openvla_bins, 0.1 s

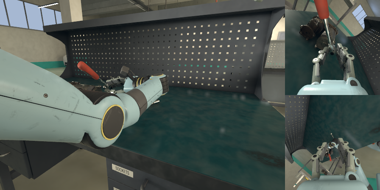R 291 -273 394, -24 73 65, 20 69 -70, 34. L -146 -33 632, -90 2 44, 23 -82 53, 25. Head 26 16. Camera 214, 0 -96 -27

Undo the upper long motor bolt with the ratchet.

128 128 128 128 128 128 83 126 128 129 118 126 135 43 128 128
